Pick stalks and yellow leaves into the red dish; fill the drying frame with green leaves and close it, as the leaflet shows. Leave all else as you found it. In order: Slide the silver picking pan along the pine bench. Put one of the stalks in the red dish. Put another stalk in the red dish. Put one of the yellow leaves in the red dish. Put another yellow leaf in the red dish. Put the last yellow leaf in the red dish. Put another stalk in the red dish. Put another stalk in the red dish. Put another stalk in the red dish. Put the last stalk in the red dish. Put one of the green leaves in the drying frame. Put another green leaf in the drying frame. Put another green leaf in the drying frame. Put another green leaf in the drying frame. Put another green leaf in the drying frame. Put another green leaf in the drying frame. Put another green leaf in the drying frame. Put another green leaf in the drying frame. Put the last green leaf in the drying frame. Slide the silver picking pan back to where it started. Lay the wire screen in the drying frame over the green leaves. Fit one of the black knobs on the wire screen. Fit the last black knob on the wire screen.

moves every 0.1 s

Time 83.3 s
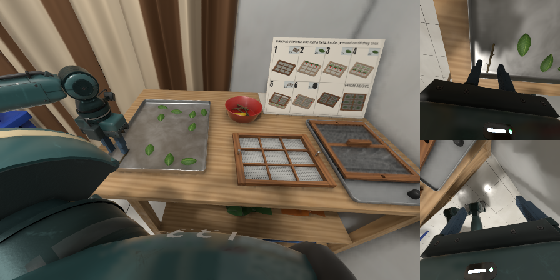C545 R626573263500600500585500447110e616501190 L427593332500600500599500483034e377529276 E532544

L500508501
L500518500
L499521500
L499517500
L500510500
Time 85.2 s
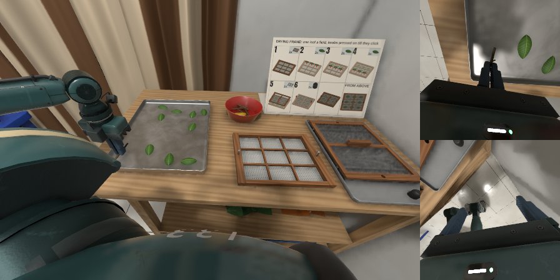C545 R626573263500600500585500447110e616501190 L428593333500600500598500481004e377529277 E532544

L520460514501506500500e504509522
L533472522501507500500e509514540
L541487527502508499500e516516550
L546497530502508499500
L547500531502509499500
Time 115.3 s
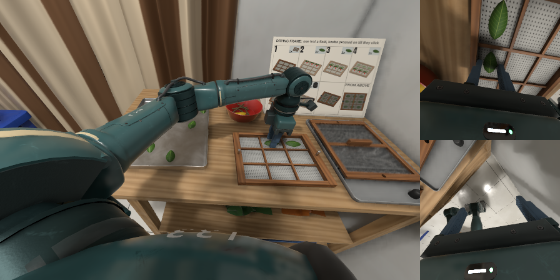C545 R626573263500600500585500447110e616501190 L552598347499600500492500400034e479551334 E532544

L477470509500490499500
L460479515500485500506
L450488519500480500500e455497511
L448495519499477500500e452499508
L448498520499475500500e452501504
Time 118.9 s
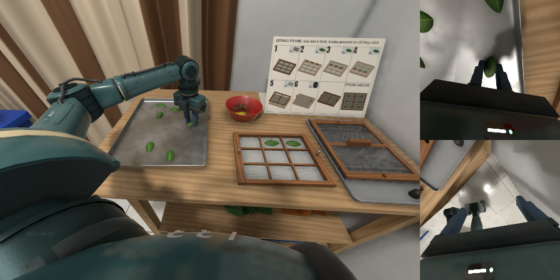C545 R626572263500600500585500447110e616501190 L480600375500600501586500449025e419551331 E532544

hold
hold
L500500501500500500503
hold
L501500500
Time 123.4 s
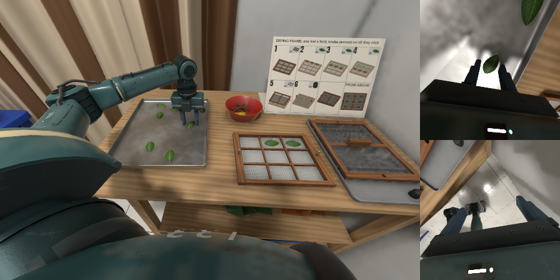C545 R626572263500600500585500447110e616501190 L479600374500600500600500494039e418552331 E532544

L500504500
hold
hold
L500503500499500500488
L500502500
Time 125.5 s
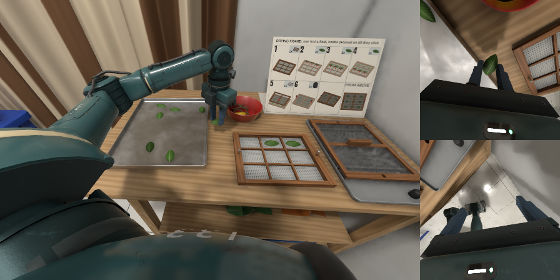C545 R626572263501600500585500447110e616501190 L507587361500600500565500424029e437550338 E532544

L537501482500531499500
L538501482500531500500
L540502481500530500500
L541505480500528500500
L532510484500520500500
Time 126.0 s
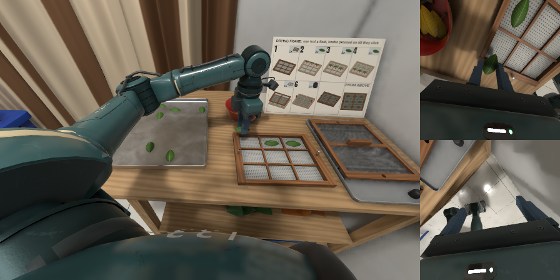C545 R626573263500600500585500447110e616501190 L528588351500600500515500401029e455551339 E532544

L521513490500513499500
L510510495500506499500
hold
hold
hold
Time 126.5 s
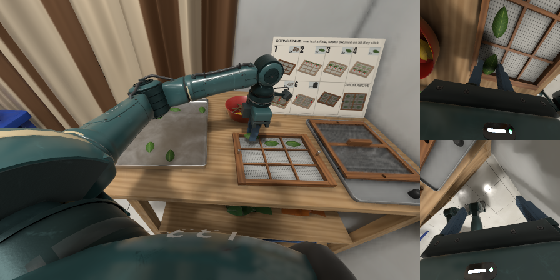C545 R626572263500600500585500447110e616501190 L534592348500600500503500400029e460552338 E532544

L499508501
L499515501
L500516501
L500513501e499502500
L500509500
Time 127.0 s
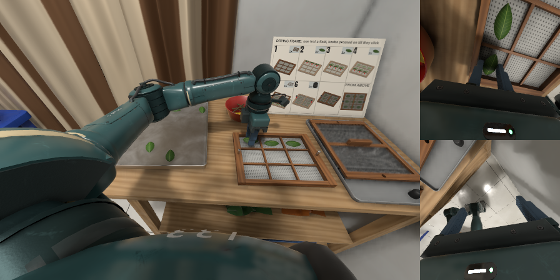C545 R626572263500600500585500447110e616501190 L533598348500600500503500400029e460554338 E532544

L500505500500500500505
hold
hold
hold
hold
hold
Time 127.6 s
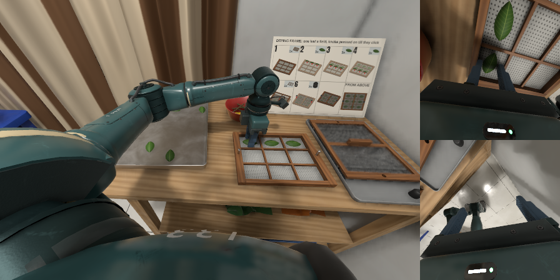C545 R626572263500600500585500447110e616501190 L534599348500600500503500400034e459555338 E532544

L498486501
L494472504
L480470513
L465478522500501500506
L457487528500502500500
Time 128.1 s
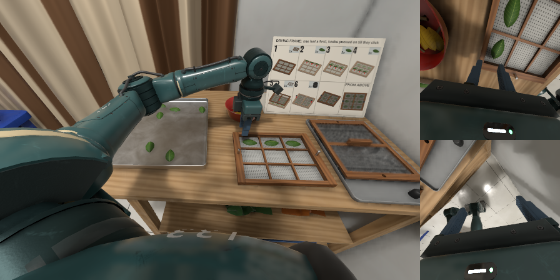C545 R626572263500600500585500447110e616501190 L525589354500600500502500400035e453550339 E532544

L455494529500502500500
L454499529499502501500
L453500529499502500500e465496495
L453501530500502500500e467494494
L454500530501502500500
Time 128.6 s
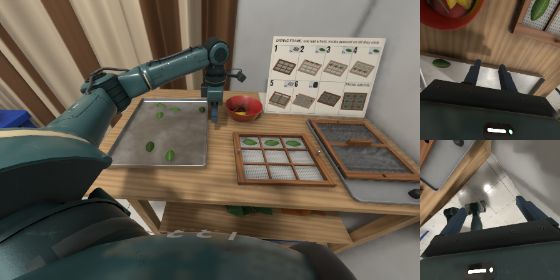C545 R626572263500600500585500447110e616501190 L503587368500600499499499400040e434548337 E532544

L454500530500502500500
L454500529500503500500
L454500529
L454500529501502501500
L453500530501502501500
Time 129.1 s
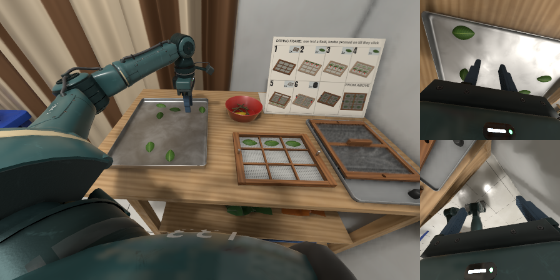C545 R626572263500600500585500447110e616501190 L475587385500600500494500400040e422547333 E532544

L453500530500502500500
L454500530500502500500
L455500530501502500500
L455501530501502500500e504491503
L457504528
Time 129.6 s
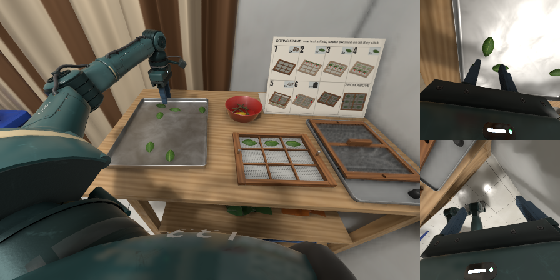C545 R626572263500600500585500447110e616501190 L450588401501600499490499401040e421544333 E532544

L466510522501501501500
L478515514
L490511507
L497504503
L500500501
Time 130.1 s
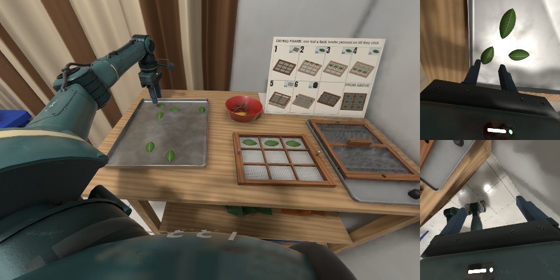C545 R626573263500600500585500447110e616501190 L439593408500600500489500401040e425544335 E532544

hold
hold
hold
L504512504501501500500
L507522506
L505521505501501500500
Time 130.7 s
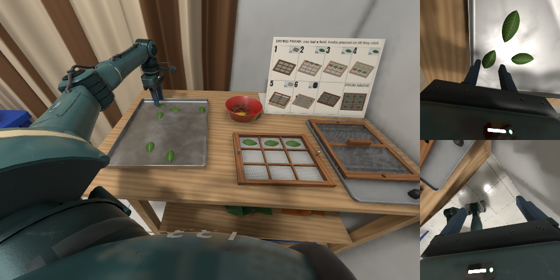C545 R626573263500600500585500447110e616501190 L441597410500600501488501401040e427546335 E532544

L501512502
L500506500
L500505500
L500503500
hold
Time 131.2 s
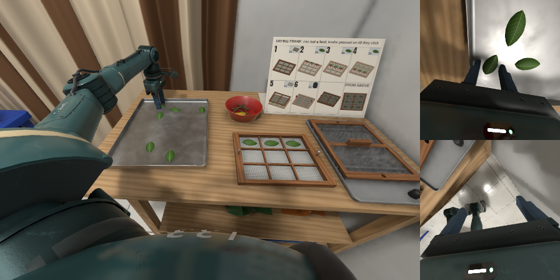C545 R626573263500600500585500447110e616501190 L441601410500600501488501401040e427547335 E532544

hold
L500502500
L500502500500500500488
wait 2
L500502500500500500497
hold
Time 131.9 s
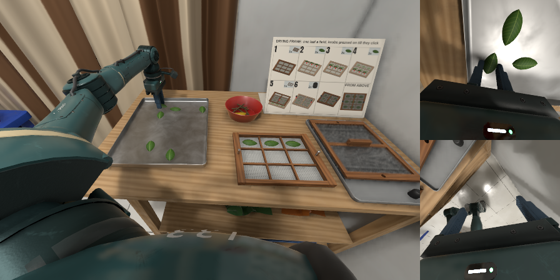C545 R626573263500600500585500447110e616501190 L441601410500600502488502401027e427547335 E532544

hold
hold
L500501500
hold
hold
L500500500
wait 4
L500499500
L500498500
L500498500500500500503
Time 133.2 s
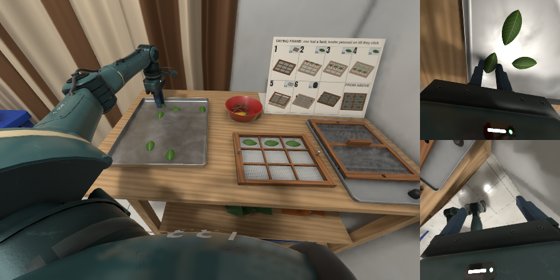C545 R626573263500600500585500447110e616501190 L441600410500600501488501401026e427547335 E532544

hold
hold
hold
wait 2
L501500500500520500511
L502501500500537500500
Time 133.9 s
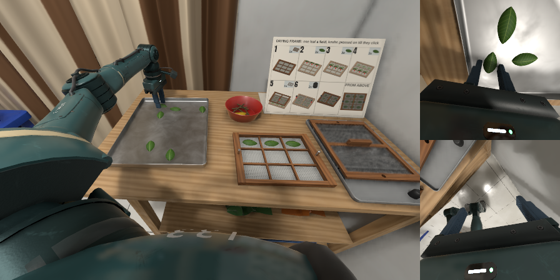C545 R626573263500600500585500447110e616501190 L441600410500600501469501405039e427547335 E532544

L502504500500528500500
L501506500500511500500
L500504500
hold
hold
hold
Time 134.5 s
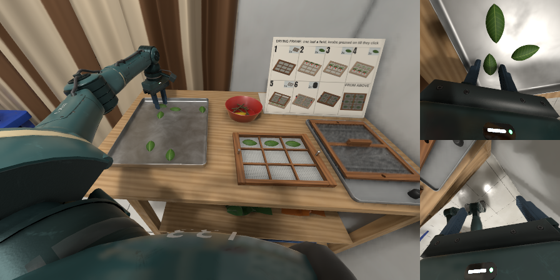C545 R626573263500600500585500447110e616501190 L442601410501600501452501412040e428548335 E532544

L499503500500499500488
hold
L500503501
hold
L500502501
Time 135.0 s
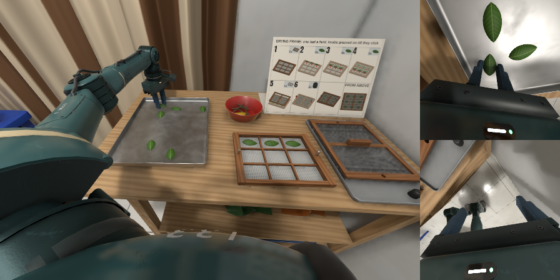C545 R626573263500600500585500447110e616501190 L442601410501600501453501412029e428548336 E532544

L500499501
L500497501
L500497500
hold
hold
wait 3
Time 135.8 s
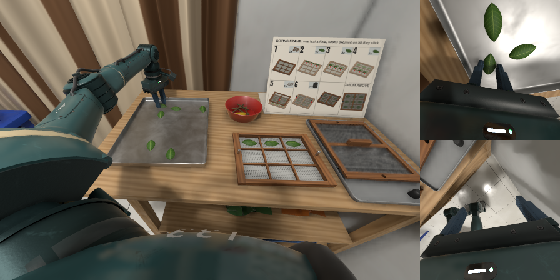C545 R626573263500600500585500447110e616501190 L442600410501600501453501412028e428547335 E532544

L500500501500480500512
L500500502500463500500
L500503502500472500500
L500506501500490500500
hold
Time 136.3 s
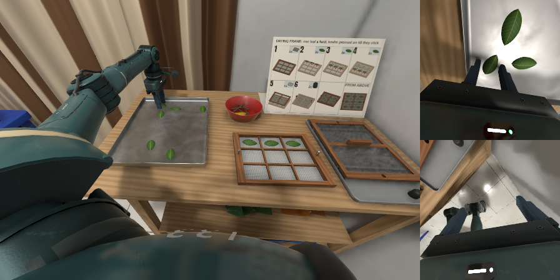C545 R626573263500600500585500447110e616501190 L441601411500600501488501401040e429548336 E532544

hold
hold
hold
L501502500499500500488
hold
hold
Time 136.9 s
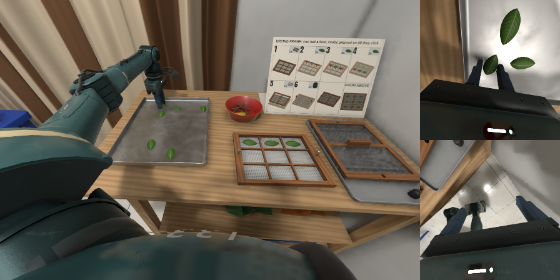C545 R626573263500600500585500447110e616501190 L442601411500600500488500401028e430548336 E532544

hold
L499502500
L499499500
L499497500
L500497500
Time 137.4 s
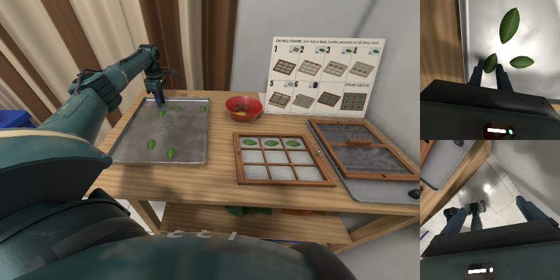C545 R626573263500600500585500447110e616501190 L442600411500600500488500401028e430547336 E532544

L500498500
hold
hold
hold
L501500500500494500512
L501501500500488500500
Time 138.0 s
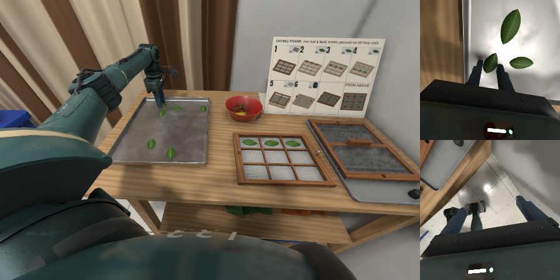C545 R626573263500600500585500447110e616501190 L442600411500600500491500400031e430547336 E532544

L501504500500491500500
L501506500
hold
L500502500
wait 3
L500502500500500500488
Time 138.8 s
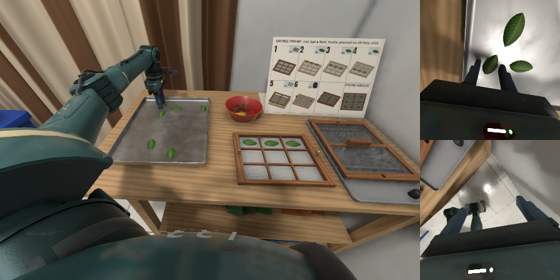C545 R626573263500600500585500447110e616501190 L442601411500600500499500400040e430548336 E532544

hold
hold
hold
hold
L500499501
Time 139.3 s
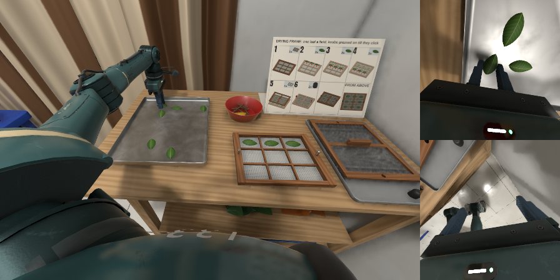C545 R626573263500600500585500447110e616501190 L442601411500600500500500400029e430548336 E532544

L500497501
L500497500
hold
hold
hold
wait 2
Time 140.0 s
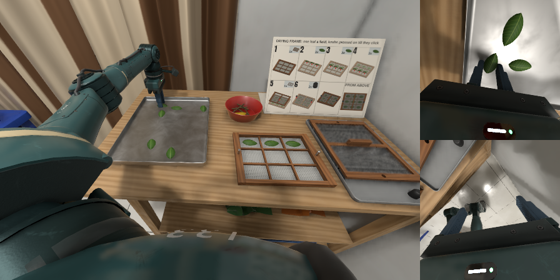C545 R626573263500600500585500447110e616501190 L442600411500600500499500400028e430547336 E532544

L501500500500493500512
L501501500500487500500
L501503499500491500500
L500505500500497500500
L500504500
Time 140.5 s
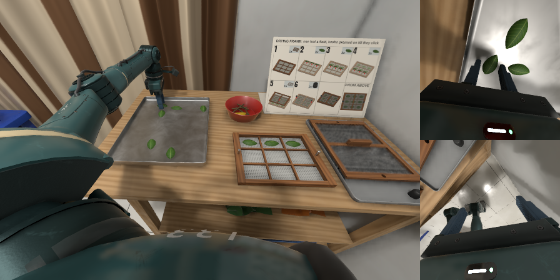C545 R626573263500600500585500447110e616501190 L442601410500600500512500401040e430548336 E532544

hold
L501502500500500500488
hold
hold
hold
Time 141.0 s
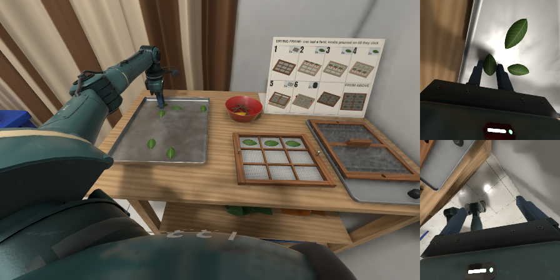C545 R626573263500600500585500447110e616501190 L442601410500600500512500401030e430548336 E532544

hold
L500499501
L500496501
hold
hold
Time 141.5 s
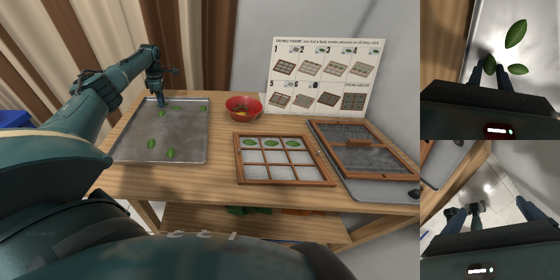C545 R626573263500600500585500447110e616501190 L442600410500600500512500401030e430548336 E532544

hold
L501486499
L505473496
L519470488500501500500
L533477480
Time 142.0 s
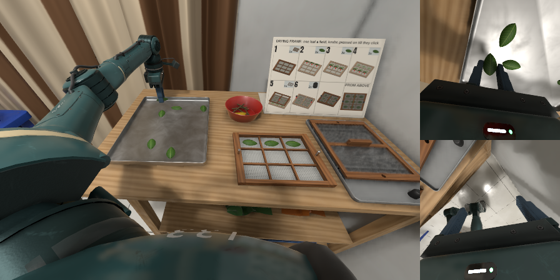C545 R626573263500600500585500447110e616501190 L446591408500600500511500401029e427545336 E532544

L541486475499502500500
L545494473499502500500
L546499472499502500500e499503499
L546501472499502500500
L546501472499503499500
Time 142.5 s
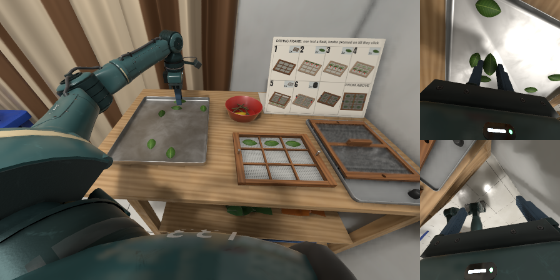C545 R626573263500600500585500447110e616501190 L469587394499600500508500400029e425547335 E532544

L547501472
L546500472500502500500
L545500472500503500500
L545501472499503500500
L546501473499503500500e523501505
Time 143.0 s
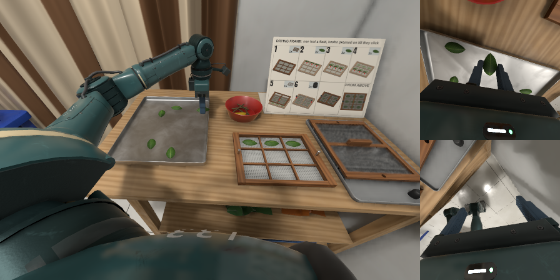C545 R626572263500600500585500447110e616501190 L494587379500600500503500400029e434550337 E532544

L545500473500503500500
L546499473500503499500
L545500473500503499500
L545501473500503500500
L545500473500502500500e533496501
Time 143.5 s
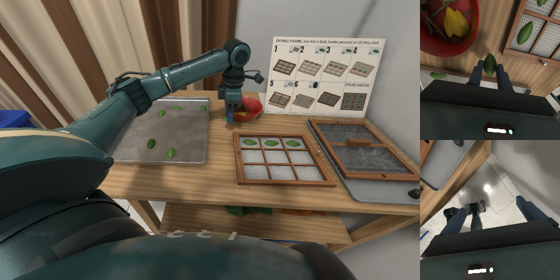C545 R626572263501600500585500447110e616501190 L518587364500600500498500400029e450551339 E532544

L546500472499502500500e534491500
L545500473500503500500e535493498
L545500473500503500500e538498495
L546499473500502499500e539496493
L545500472500502499500e541498490
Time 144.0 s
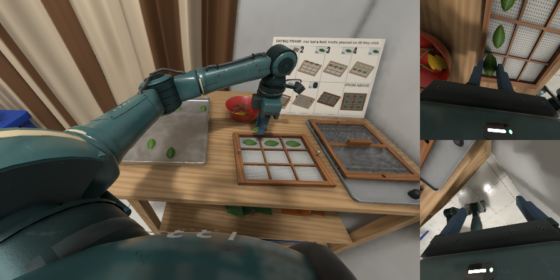C545 R626573263501600500585500447110e616501190 L543587349500600500493500400029e470548337 E532544

L545500473500502500500e541497487
L545501473500502500500
L545502474500502500500
L541504475
L532510480501501499500
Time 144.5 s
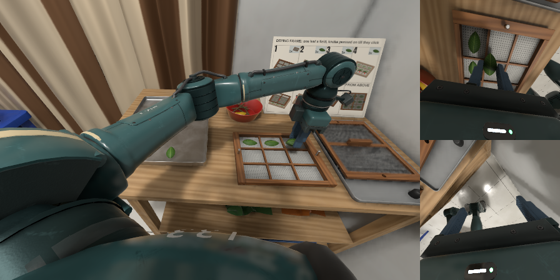C545 R626572263501600500585500447110e616501190 L567588335499600499490499400029e494546328 E532544

L521514487501501499500
L510510495
L504503499
hold
hold
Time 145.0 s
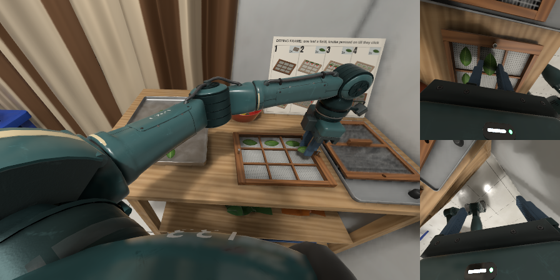C545 R626572263500600500585500447110e616501190 L573592331500600500489500401029e499547324 E532544

L499508498
L498516497
L498517498
L499512500
L499509500
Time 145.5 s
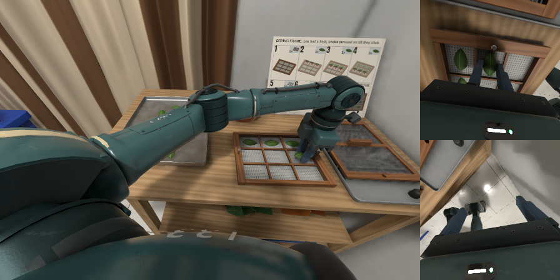C545 R626572263500600500585500447110e616501190 L572599330500600500489500401029e498551324 E532544

L500506500500500500505
hold
L500500500
hold
hold
hold
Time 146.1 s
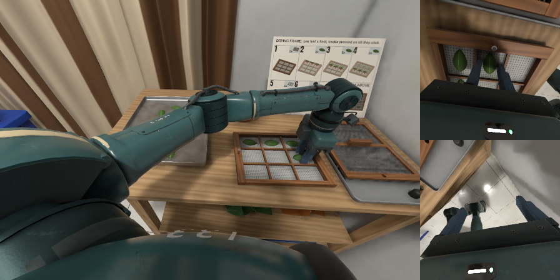C545 R626572263500600500585500447110e616501190 L572600330500600500489500401034e497552324 E532544

L499486501500499500500
L495472505500496500500
L483470516500490500500e485485512
L470478528500485500490e474490518
L462487535500481500500e466496520
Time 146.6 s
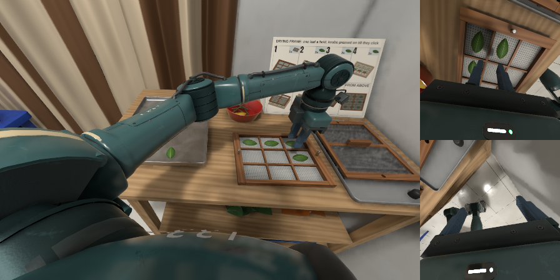C545 R626573263500600500585500447110e616501190 L563588339500600500506500400026e491547329 E532544

L460495536499478500500e464501518
L459499536499475500500e465501516
L459500537500473500500e467502513
L460500537500472501500
L460500537500471501500
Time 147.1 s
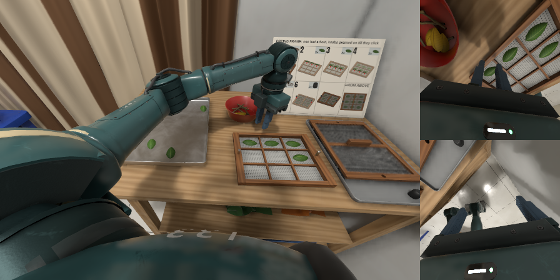C545 R626573263500600500585500447110e616501190 L541587359500600500553500415024e473548337 E532544

L459500538500470500500
L459500537500470500500
L460500537500471500500
L460500537500471500500
L459500537500471500500e479495502
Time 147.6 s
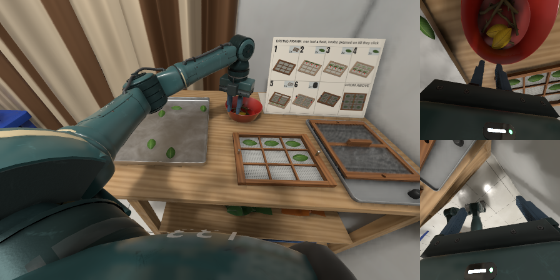C545 R626573263500600500585500447110e616501190 L519587379501600499590499456024e458549339 E532544

L460500537501473501500
L460500537501475501500
L459500537500476500500
L460502537500479500500
L463504535501482500500
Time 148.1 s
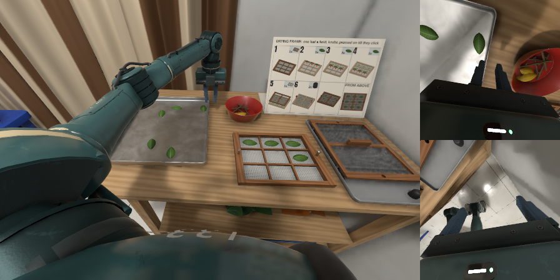C545 R626573263500600500585500447110e616501190 L497588399500600499600500499024e453546340 E532544

L471510527501486500500
L481514518501491501500
L491511509
hold
hold
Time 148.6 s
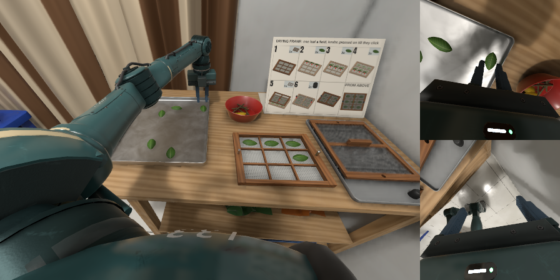C545 R626573263500600500585500447110e616501190 L490593406500600500599500510024e455545340 E532544

hold
L500500501500500500475
hold
hold
hold
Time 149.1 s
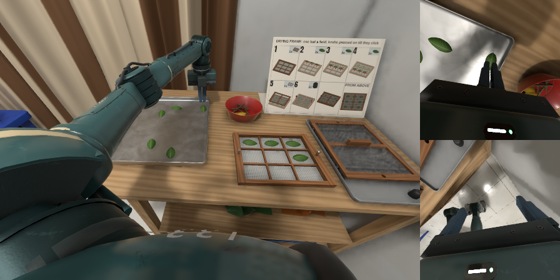C545 R626573263500600500585500447110e616501190 L490593406500600500599500510000e456545340 E532544

hold
hold
L501501499
L502507497500498500500
L502514495500497500500
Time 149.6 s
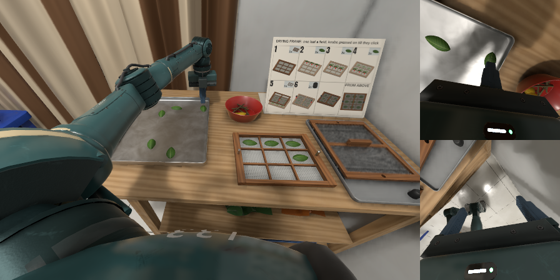C545 R626573263500600500585500447110e616501190 L491595405500600500599500512000e455546340 E532544

L501516497500497500500
L500514499
L495509499
L490503498
L487502498
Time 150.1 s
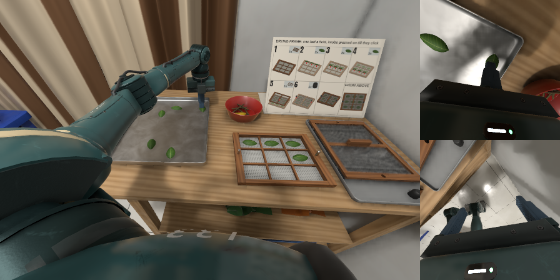C545 R626573263500600500585500447110e616501190 L488599404500600500599500514000e451550339 E532544

L487501498500500500538
L493495499
L498489500e498491502
L502490500
hold
